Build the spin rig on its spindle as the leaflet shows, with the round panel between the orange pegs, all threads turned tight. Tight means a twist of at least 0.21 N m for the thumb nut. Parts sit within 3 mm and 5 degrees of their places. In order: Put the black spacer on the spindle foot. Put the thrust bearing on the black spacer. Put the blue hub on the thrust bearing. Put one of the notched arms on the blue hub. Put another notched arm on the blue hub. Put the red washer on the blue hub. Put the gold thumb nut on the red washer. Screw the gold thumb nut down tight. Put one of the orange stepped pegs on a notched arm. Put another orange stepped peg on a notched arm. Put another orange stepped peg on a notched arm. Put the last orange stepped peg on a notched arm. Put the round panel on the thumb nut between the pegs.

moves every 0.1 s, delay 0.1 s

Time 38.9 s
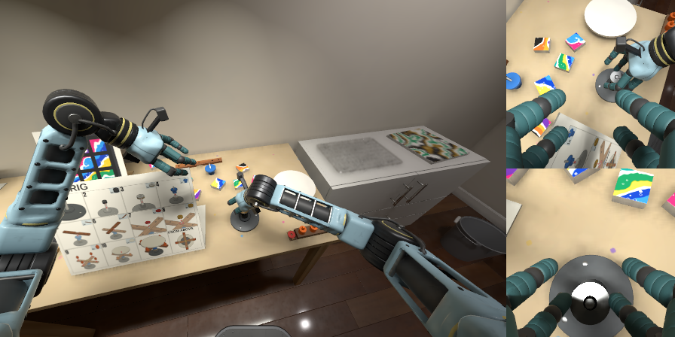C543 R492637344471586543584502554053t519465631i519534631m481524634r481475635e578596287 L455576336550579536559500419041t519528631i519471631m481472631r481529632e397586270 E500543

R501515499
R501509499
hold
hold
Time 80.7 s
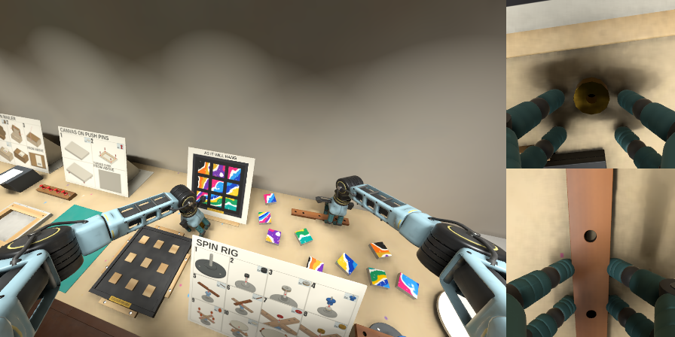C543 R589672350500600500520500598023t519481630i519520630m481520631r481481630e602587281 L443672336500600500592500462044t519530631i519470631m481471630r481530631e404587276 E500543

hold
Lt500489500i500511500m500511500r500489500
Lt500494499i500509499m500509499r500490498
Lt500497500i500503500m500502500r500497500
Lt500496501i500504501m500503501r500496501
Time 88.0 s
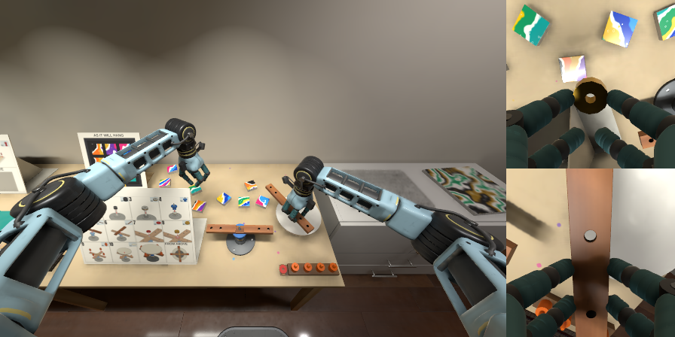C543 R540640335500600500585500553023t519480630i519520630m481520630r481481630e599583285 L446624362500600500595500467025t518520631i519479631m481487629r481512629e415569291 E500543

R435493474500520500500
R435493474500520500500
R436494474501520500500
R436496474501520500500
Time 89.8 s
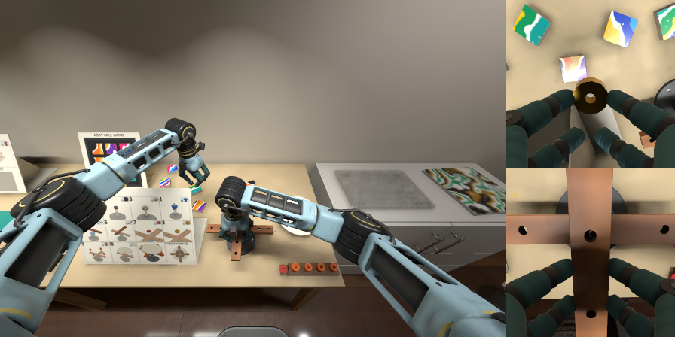C543 R490640315501600500600499500023t519480630i519520630m481520630r481481630e562592291 L446624362500600500595500467025t518521631i519479631m481487629r481512629e415569291 E500543

hold
Li500511496m500501499r500499499
Lt500493498i500512496m500502499r500498499
Lt500492498i500513496m500503499r500497499
Lt500491498i500514495m500503499r500497499
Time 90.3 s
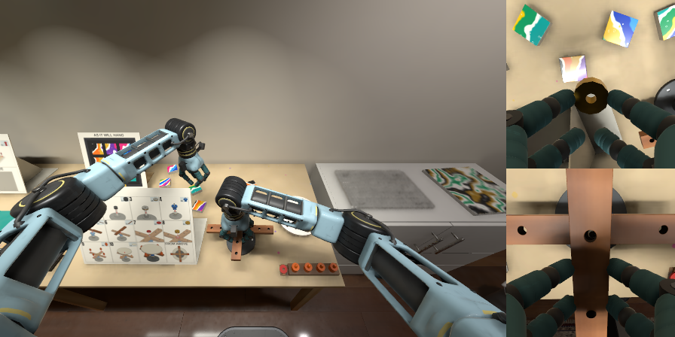C543 R490640315501600500600499500023t519480630i519520630m481520630r481481630e562592291 L446624362500600500595500467025t518521631i519480631m481489628r481510628e415569291 E500543

R502499498 Lr500497499
R502499496 Lt500492498m500501500r500499500
R503501495501501500500 Lt500493498i500512496m500499501r500501501
R502505496 Lt500494498i500510497m500497501r500503501
R502508498 Lt500495498i500509497m500496501r500504501
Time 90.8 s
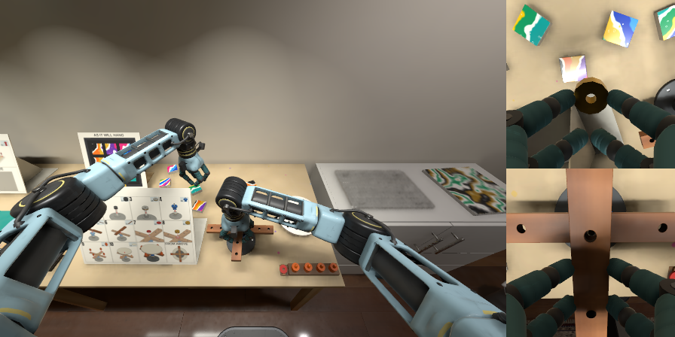C543 R490640314501600500600499500023t519480630i519520630m481520630r481481630e563592291 L446624362500600500595500467025t518521631i519480631m481490628r481508628e415569291 E500543

R501510499500500500500 Lt500495499i500507498m500496501r500504501
R501510499 Li500508498m500498501r500502501
R501510499 Lt500491498i500513496m500503499r500497499
R502509499 Li500514495m500505498r500495498
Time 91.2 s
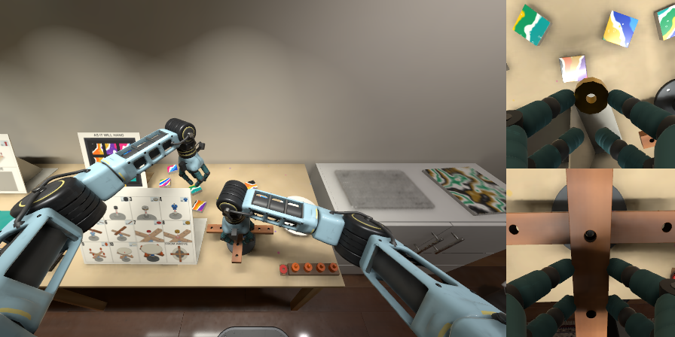C543 R490643314501600500600499499023t519480630i519520630m481520630r481481630e563593290 L446624362500600500595500467026t518521631i519480631m481486629r481512629e415569291 E500543

R502507499 Li500513496m500503499r500497499
R502505500 Lt500493498i500511496m500500501r500501500
R502504500 Lt500495498i500509497m500497501r500503501
R502504500 Lt500495499i500508498m500496502r500504502
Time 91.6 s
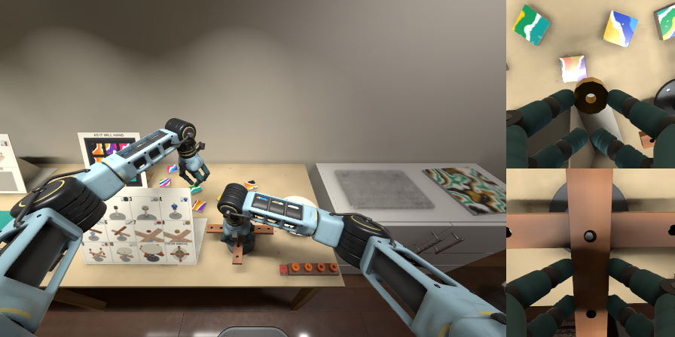C543 R491646314501600500600499499023t519480630i519520630m481520630r481481630e563594290 L446624362500600500595500467025t518521631i519480631m481490628r481509628e415569291 E500543

R502505499 Lt500496499i500507498m500496501r500504501
R502507499 Lt500495499i500509498m500498501r500502501
R502508499
R501508499 Lt500494498i500509497m500501499r500499499
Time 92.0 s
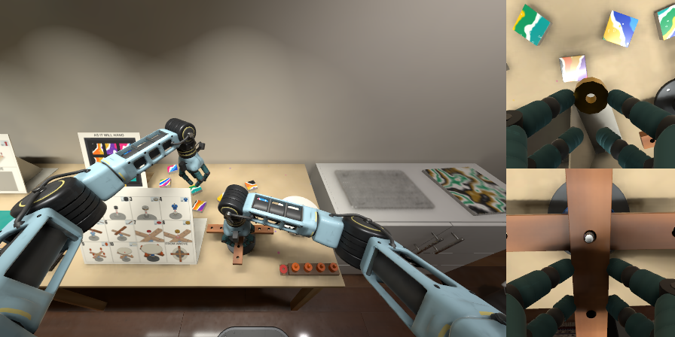C543 R491648314501600500600499499023t519480630i519520630m481520630r481481630e563594290 L446624362500600500595500467026t518521632i519479631m481486629r481513629e415569291 E500543

R501507499
R501505499
R501503499 Li500511497m500501500r500499500
Lt500492498i500514496m500504499r500496499
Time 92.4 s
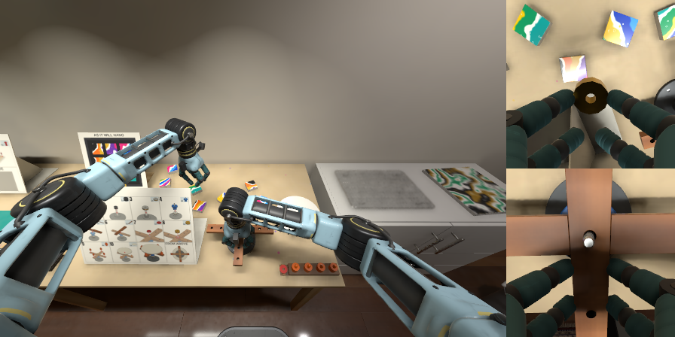C543 R491650314501600500600499499023t519480630i519520630m481520630r481481630e563595289 L446624362500600500595500467025t518521631i519479631m481487629r481512628e415569291 E500543

Lt500491498i500515495m500505499r500495499
R501500499
Lt500492498i500513496m500501500r500499500
Rt500516494i500472487m500471486r500528486 Lt500495498i500509497m500496501r500504501
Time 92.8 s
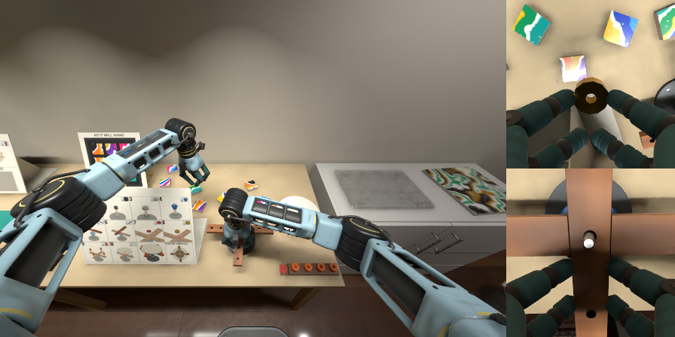C543 R491650314501600500600499499023t519480630i519520630m481520630r481481630e563595289 L446624362500600500595500467025t518521631i519480631m481491628r481508628e415569292 E500543

Rt500505499i500490497m500490497r500510497 Lt500496499i500507498m500493502r500506502
Rt500499500i500501500m500501500r500499500 Li500505498m500493502r500507502
Rt500497500i500503500m500503500r500497500 Li500506498m500496501r500504501
Rt500496500i500505500m500505500r500496500 Lt500494498i500509497m500501500r500499500
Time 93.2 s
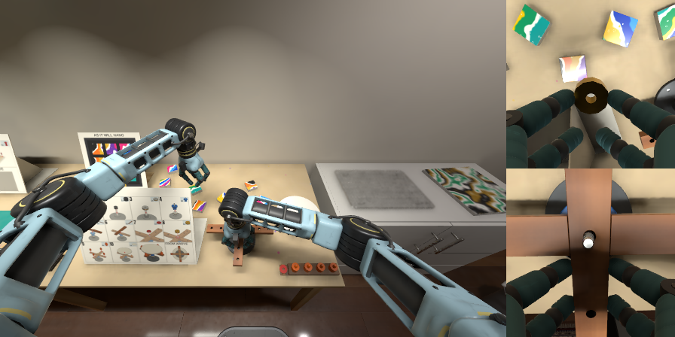C543 R491650314501600500600499499028t519478630i519522630m481522631r481478631e563595289 L446624362500600500595500467026t518521631i519479631m481485630r481514629e415569292 E500543

Rt500493500i500507500m500507500r500492500 Lt500492498i500512497m500504499r500496499
Li500513496m500506498r500494498
Rr500496500 Lt500492498
Rt500499500 Lt500493498i500512496m500501499r500499499
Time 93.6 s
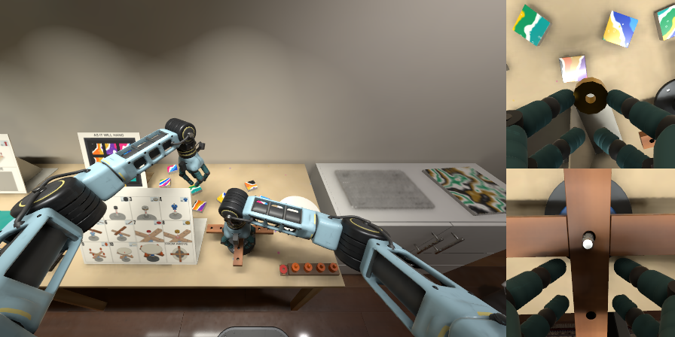C543 R491651314501600500600499499040t519472630i519528630m481528631r481472631e563595289 L446624362500600500595500467025t518520631i519479631m481489628r481510628e415569291 E500543

Rt500500501 Lt500494498i500510497m500498501r500502501
R501499499i500500501 Lt500495499i500508498m500496502r500504502
R501494499 Lt500496499m500496502r500504502
R501487499 Li500507498r500504501
R501475499 Lt500496499m500497500
R500466499 Li500506498r500502500
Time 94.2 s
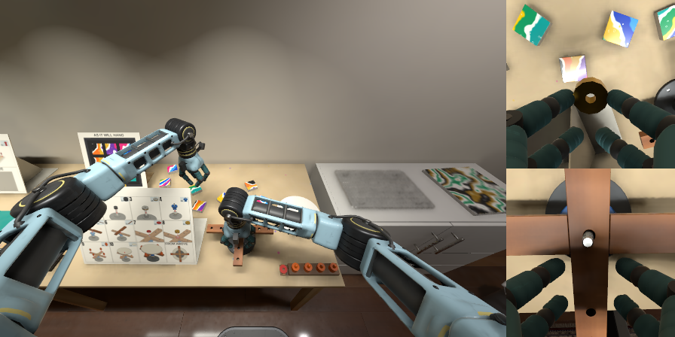C543 R491648314501600500600499499042t519471631i519529631m481529631r481471631e563594290 L446624362500600500595500467026t518521631i519479631m481486630r481513630e415569291 E500543

R500463499e498491506 Li500507498
R500467499 Lt500495498i500509497m500502499r500498499
R501478498 Lt500493498i500512497m500505499r500495499
R501488498 Lt500492497i500514495m500506498r500494498
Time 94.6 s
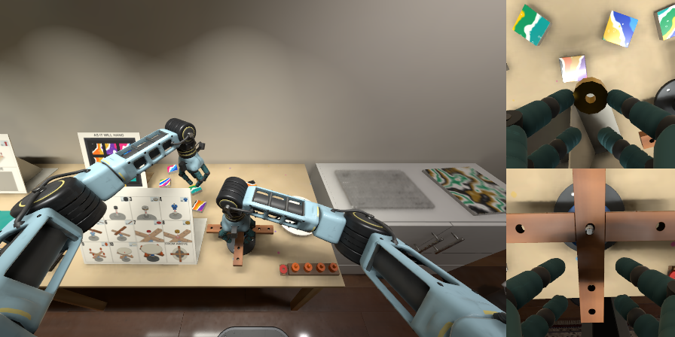C543 R490638314500600500600500499041t519471631i519529631m481529631r481471631e563592291 L446624362500600500595500467026t518521631i519479631m481484629r481514629e415569291 E500543

Lt500491497i500515495m500507498r500493498
Li500514496m500503499r500497499
Lt500492498i500513496
Lt500494499i500511497m500498501r500502501
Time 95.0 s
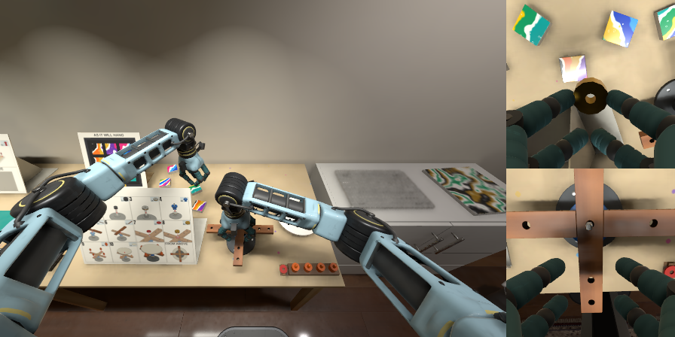C543 R490636314501600500600499499041t519471631i519529631m481529631r481471631e563591292 L446624362500600500595500467025t518520631i519480631m481491628r481508628e415569291 E500543

Rt500498500i500502500m500502501r500498501 Lm500497501r500503501
Rt500489502i500511502m500511503r500489503
Rt500479503i500524503m500524503r500476503
Rt500472501i500532500m500531500r500468500
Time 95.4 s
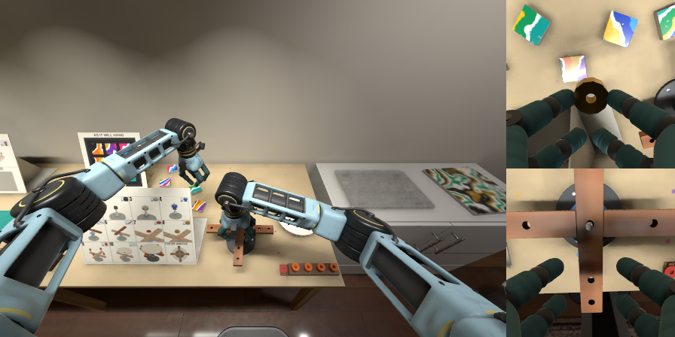C543 R490636314501600500600499499054t519464633i519534633m481535633r481465633e563591292 L446624362500600500595500467025t518521631i519480631m481489628r481510628e415569291 E500543

Rt500475498i500527498m500527498r500473498
Rt500483497i500517497m500517497r500483497
hold
hold
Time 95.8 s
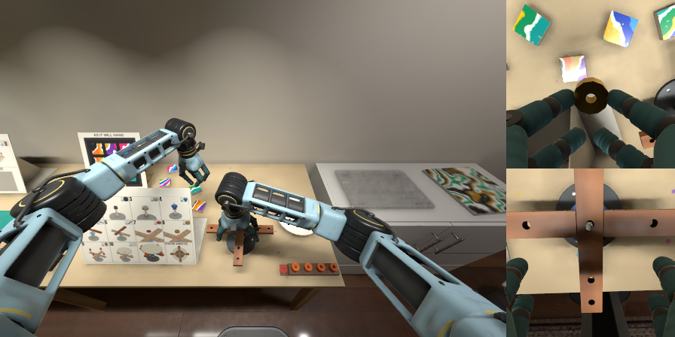C543 R490636314501600500600499499112t519436632i519564632m481564632r481436632e563591292 L446624362500600500595500467025t518521631i519480631m481488628r481510628e415569291 E500543

hold
R503494490501492500500t500512500i500489500m500489500r500511500 Lt500494498i499509497m500498500r500502500
R507489480503482500500m500488500e513492504 Lt500495499i499507498m500497501r500503501
R517487468504471501500t500510499i500490499m500489499r500510499e529488505 Lt500496499m500496501r500504501
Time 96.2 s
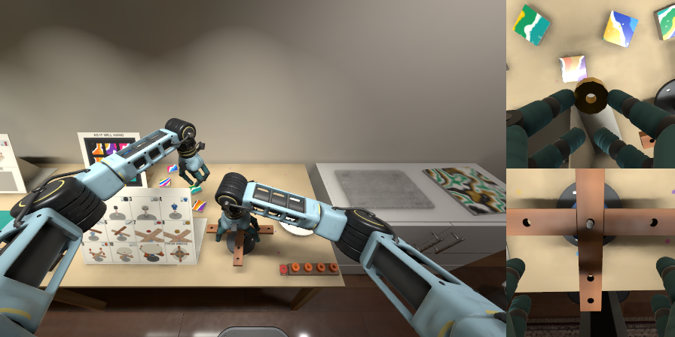C543 R491634312500600501600499506098t519443632i519558632m481558632r481442632e564591292 L446624362500600500595500467025t518521631i519479631m481487629r481512629e415569291 E500543

R529491460505462501500t500510499i500491499m500490499r500509499 Lm500498501r500502501
R541500460505457502500t500511498i500490499m500490499r500510499 Lt500495498i499508497
R548511464505454502500t500512492i500489496m500488494r500511496 Lt500494498i499510497m500502499r500498499
R551522472505454503500t500515485i500488489m500487488r500512490 Lt500493498m500503499r500497499
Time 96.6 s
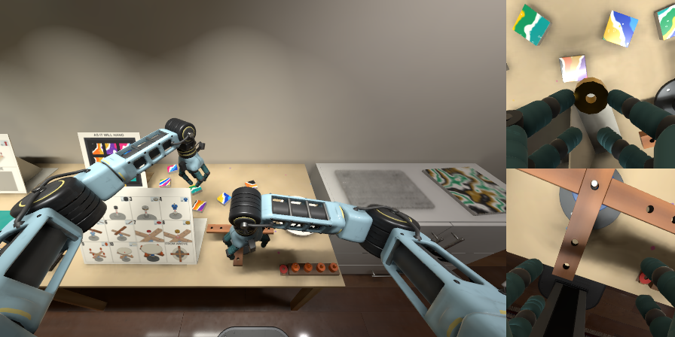C543 R502633301496600508588500548073t519457629i519546630m481545630r481453630e580588292 L446624362500600500595500467025t518521631i519480631m481485629r481513629e415569291 E500543

R550530479504454504500t500515484i500483483m500483483r500517483 Lt500492498i499513496m500505498r500495498
R547538487504453504500t500511488i500485484m500486485r500515484e561498466 Lt500491497i499514495m500505498r500495498
R543543494503453505500t500505495i500490489m500495494e553497465
R537548501503454506500t500502498i500496495m500496496 Lt500492498i499512496m500501500r500499500
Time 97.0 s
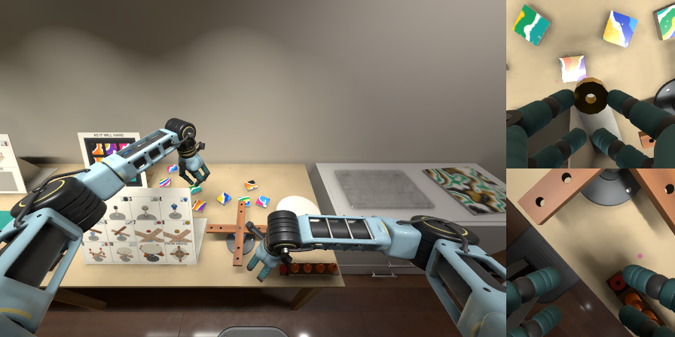C543 R515643296488599509557500582042t519472613i519530615m481529614r481470615e595587285 L446624362500600500595500467025t518520631i519480631m481490628r481509628e415569291 E500543

R532550506502455506500i500499500r500502500 Lt500493498i499512496m500499501r500501501
R525546509502460506500t500505498i500493498m500491496r500507498 Lr500502501
R518538510501467505500t500501499i500497499m500498499r500503499 Li499511497m500498501
R511525507501479504500t500504498i500493496m500494498r500507496 Lt500494499i499510497m500498501r500502501
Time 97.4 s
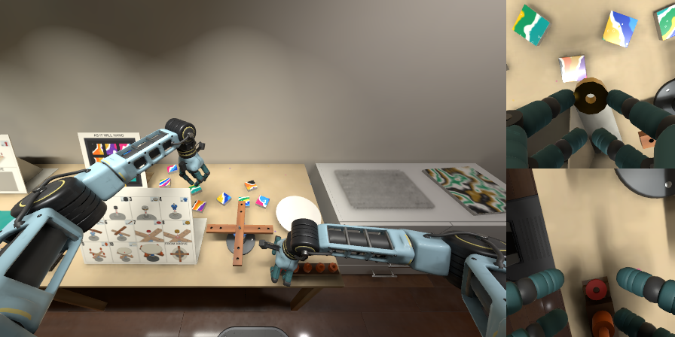C543 R524658298479598502513500599034t519475611i519525612m481524611r481475612e607586277 L446624362500600500595500467025t518520631i519480631m481489628r481509628e415569292 E500543

R505513503501489502500t500498501i500503500m500503500r500497500 Lm500498501r500502501
R502504500t500498501r500496500 Lt500495499i499509498m500498501r500502501
Li499508498m500497501r500503501
Lt500496499i499507498m500496501r500504501
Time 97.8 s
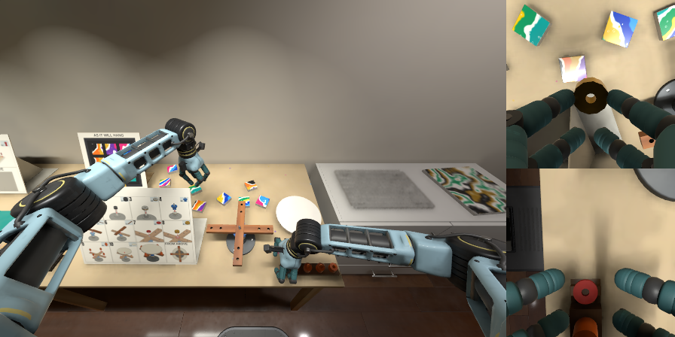C543 R526663300476597500499500600036t519474611i519526611m481526611r481474611e608586276 L446624362500600500595500467025t518521631i519479631m481487629r481512629e415569291 E500543

Lt500497499i499506498m500496501r500504501
Li499505499
Lt500496499i499506498m500499500r500501500
R499500499 Lt500494498i499509497m500503499r500497499
Lt500493498i499511497m500505499r500495499
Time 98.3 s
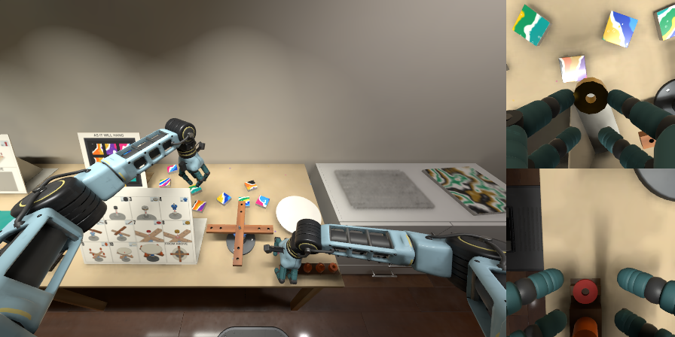C543 R526663300476597500499500600037t519474611i519527611m481526611r481473611e608586276 L446624362500600500595500467026t518521631i519479631m481484630r481515630e415569291 E500543

Li499512496m500505498r500495498
Lt500493498i499512496
Li499511496m500501499r500499499
Lt500494498i499510497m500499500r500501500
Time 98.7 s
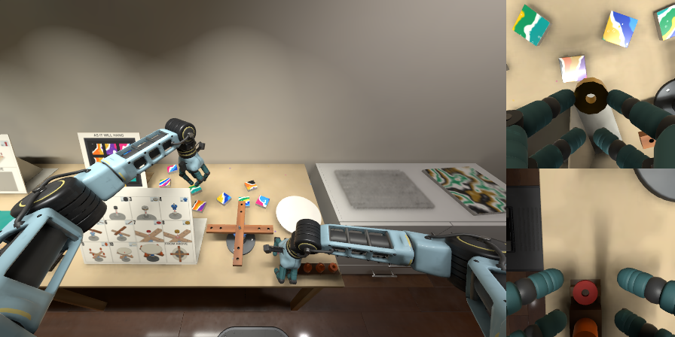C543 R526663300476597500499500600037t519474611i519527611m481527611r481473611e608586276 L446624362500600500595500467025t518521631i519480631m481489628r481510628e415569291 E500543

Lm500498501r500502501
R500500499500500498500
R499502498500500495500 Lt500493498i499511497m500501500r500499500
R499506497500500490500 Lt500492498i499512496m500502499r500498499
R498509496500500485500 Li499512496
R498514496500500484500 Li499512496
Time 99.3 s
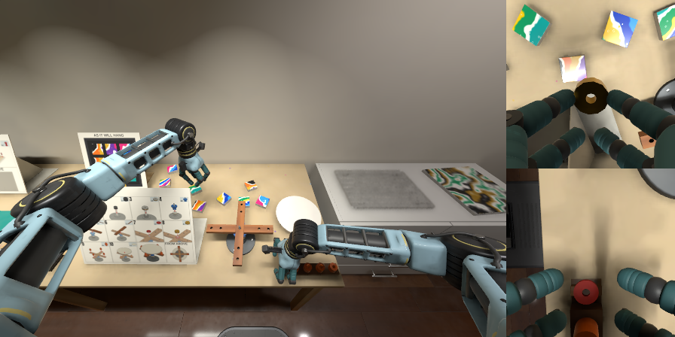C543 R526664299483598500499500600037t519473611i519527611m481527611r481473611e604587278 L446624362500600500595500467025t518520631i519480631m481488628r481510628e415569292 E500543

R498520496500500485500 Lt500493498i499511496
R499524496500500488500
R500525497 Li499511497m500499501r500501501
R500520498
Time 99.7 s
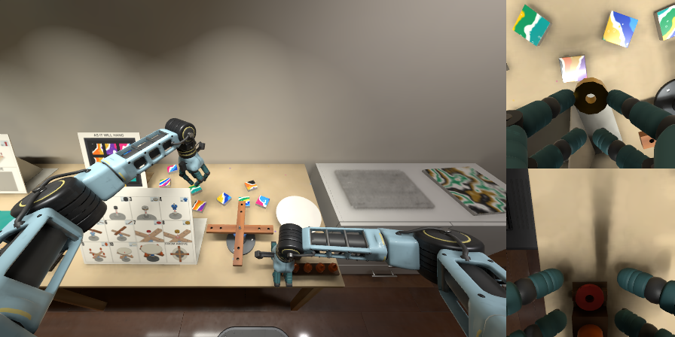C543 R526671298498600500499500600037t519473611i519527611m481527611r481473611e597591282 L446624362500600500595500467025t518520631i519480631m481489628r481510628e415569291 E500543

hold
hold
hold
Lt500494499i499510497r500501500
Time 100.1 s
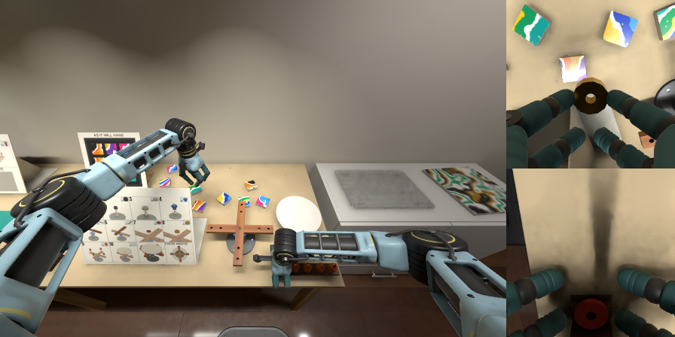C543 R526675298500600500499500600037t519473611i519527611m481527611r481473611e595592281 L446624362500600500595500467025t518520631i519479631m481488629r481511629e415569291 E500543

Li499509497m500499500
Rt500502498i500498498m500497498r500503498 Li499509497
Lt500495499i499508498m500498501r500502501
Rt500502498i500497498r500503498 Lt500496499i499507498m500497501r500503501
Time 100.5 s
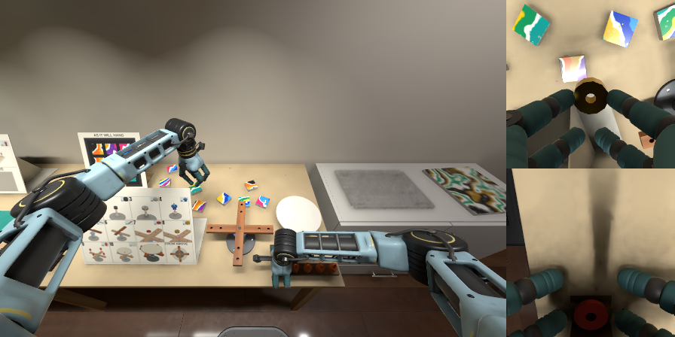C543 R526675298500600500499500600035t519474610i519526611m481525610r481474610e595592281 L446624362500600500595500467025t518521632i519479631m481487629r481512629e415569291 E500543

Rt500503499i500497499m500497499r500504499 Li499506498m500497501r500503501
Rt500505500i500496500m500495500r500505500 Lt500497499i499505499m500497501r500503501
Rt500505500i500495500m500495500r500505500 Li499505499
Rt500505500i500495500m500495500r500505500 Lt500496499i499506498m500499500r500501500
Rt500505500i500495500m500495500r500505500 Li499508498m500501500r500499500
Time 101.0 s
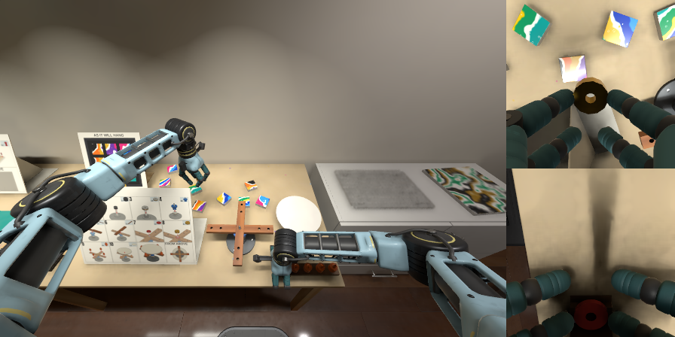C543 R526675298500600500499500600026t519480609i519521609m481520609r481480609e595592281 L446624362500600500595500467026t518521632i519479631m481484630r481515630e415569291 E500543

Rt500505500i500495500m500495500r500505500 Lt500495498i499509497m500502499r500498499
Rt500505500i500495500m500500499r500499500 Li499509497m500503499r500497499
Rt500505500i500495500m500501500 Li499509497m500502499
Rt500505500i500495500r500498500 Lt500493498i499511497m500503499r500497499
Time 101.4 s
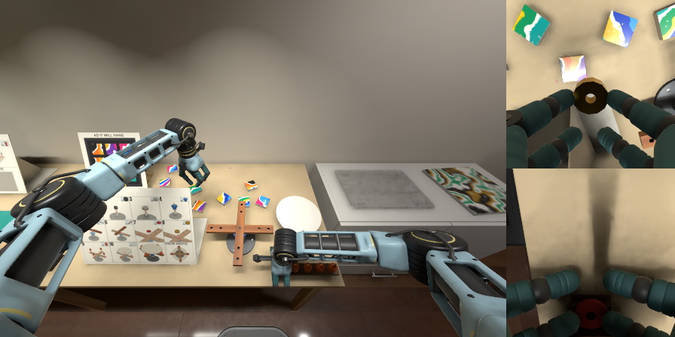C543 R526675298500600500499500600012t519486609i519515609m481517609r481483609e595592282 L446624362500600500595500467025t518521631i519479631m481486629r481513629e415569292 E500543

Rt500505500i500495500 Lt500491498i499513496m500505498r500495498
Rt500505500i500495500 Li499514496m500505498r500495498
Rt500505500i500495500 Li499514496
Rt500504500i500495500 Lt500493498i499512496m500501500r500499500
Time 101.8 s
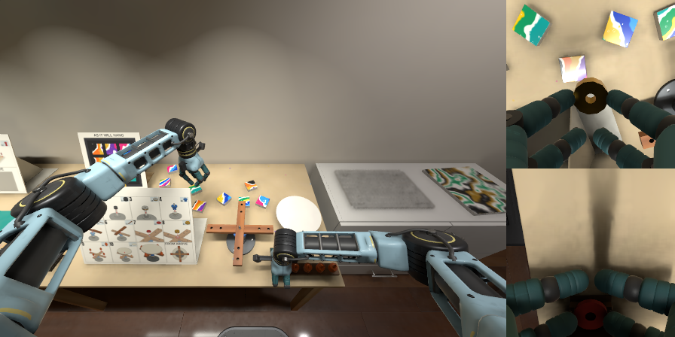C543 R526675298500600500499500600000t519493609i519509609m481517609r481482609e595592281 L446624362500600500595500467025t518520631i519480631m481490628r481509628e415569291 E500543

Rt500501499i500498498m500498499r500502499 Lt500494498i499510497m500497501r500503501
Rt500501499i500497498m500496499r500504499 Lt500495499i499508498m500495502r500505502
Lt500496499i499507498m500494502r500506502
Lt500497499i499506498
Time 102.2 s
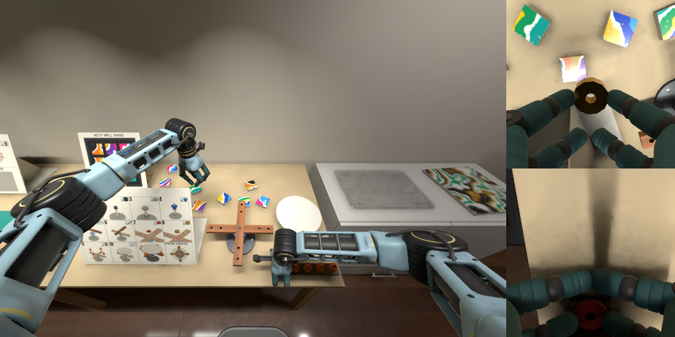C543 R526675298500600500499500600000t519494609i519507609m481516608r481483608e595592282 L446624362500600500595500467025t518521631i519479631m481488629r481511629e415569291 E500543

Rt500502499r500503499 Li499506498m500497501r500503501
Lt500495499i499508498m500499500r500501500
Ri500498498 Lt500493498i499511497m500503499r500497499
Lt500492498i499513496m500506498r500494498
Li499513496
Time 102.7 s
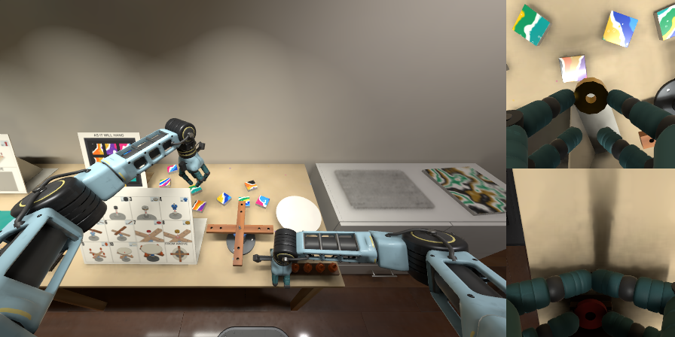C543 R526675298500600500499500600000t519495609i519507609m481516609r481483609e595592282 L446624362500600500595500467025t518521631i519480631m481487629r481512629e415569292 E500543

R500498499 Li499511496m500502499r500498499
R500494499t500501499 Lt500494498i499510497m500499500r500501500
R500486499500501500500 Li499508497m500497501r500503501
R500476500500503500500 Lt500495499i499507498m500496502r500504502
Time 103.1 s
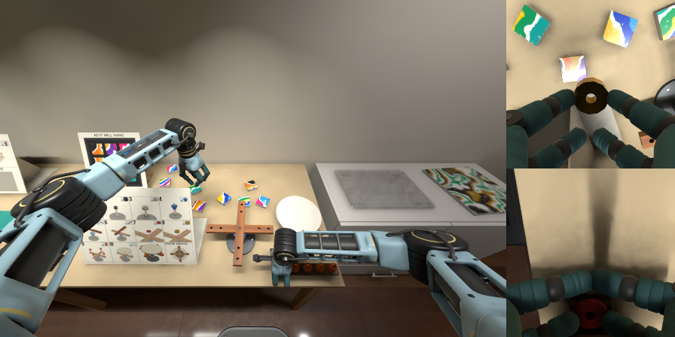C543 R526674298500600500499500600000t519495609i519507609m481516609r481483609e595592282 L446624362500600500595500467025t518521631i519480631m481489628r481510628e415569291 E500543

R498465502500508500500 Li499508498m500497501r500503501
R493452505500514500500i500498499 Lt500494499i499510497m500501500r500499500
R485445511500519500500t500500499 Li499510497m500501499r500499499
R476444518500522500500i500499499 Lt500495499i499509498
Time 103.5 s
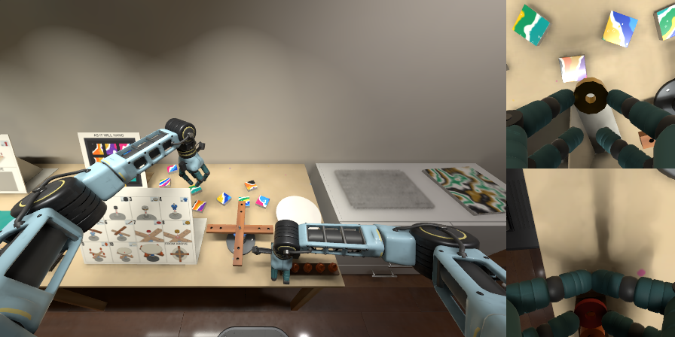C543 R524660300500600500512500599000t519494609i519507609m481516609r481483609e597588284 L446624362500600500595500467025t518520632i519479631m481487629r481512629e415569292 E500543

R466449525500523500500 Li499508498m500498501r500502501
R459457531500524499500 Lt500496499i499507498m500497501r500503501
R453467536500524499500 Lt500497499i499506498m500497501r500503501
R449477539500524500500 Li499505499m500497501r500503501
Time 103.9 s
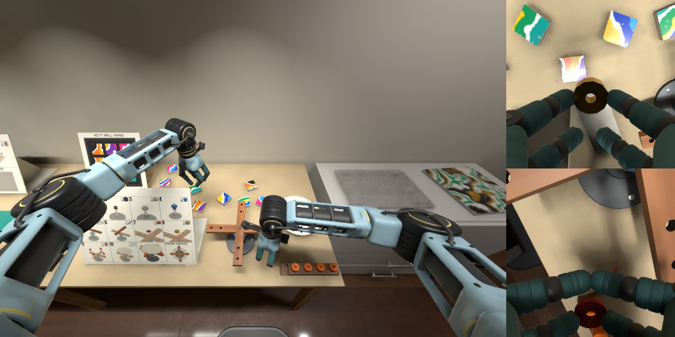C543 R514647308500600500534500594000t519494609i519507609m481516609r481484609e590586289 L446624362500600500595500467025t518521632i519479631m481485629r481513629e415569291 E500543

R447486540500524500500i500498499 Li499505499
R447494541501524501500 Lt500495499i499507498m500501500r500499500
R450501538501522501500t500501500 Lt500494498i499509497m500503499r500497499
R458507533502519501500 Li499509497
